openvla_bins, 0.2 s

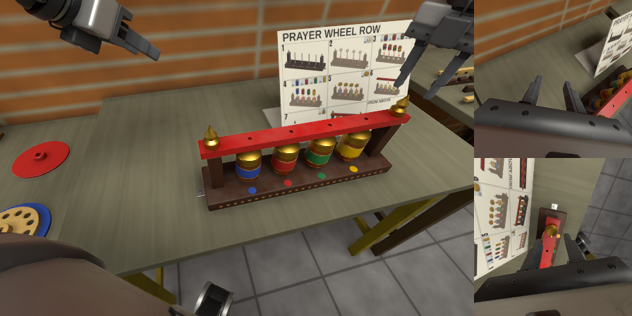R 329 -133 377, 0 66 75, 62 59 -52, 42. L -172 -197 373, 36 1 93, 86 39 -34, 42. Base. Head 22 49. Camera 1167, 0 -66 -75

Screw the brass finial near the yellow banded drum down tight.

120 125 96 128 128 128 98 128 128 128 128 128 128 98 128 128 128 128 128
